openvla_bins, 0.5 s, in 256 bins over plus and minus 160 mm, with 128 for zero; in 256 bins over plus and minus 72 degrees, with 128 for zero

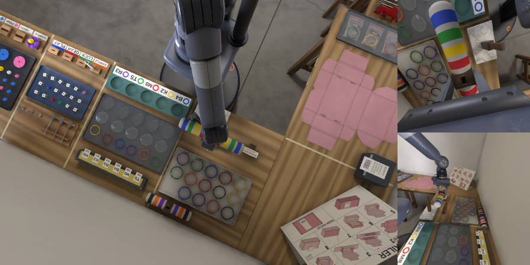R 50 13 911, 1 6 100, 42 -91 5, 46. Base. Camera 1108, -1 -7 -100

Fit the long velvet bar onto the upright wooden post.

112 101 101 128 128 128 83 128 128 128
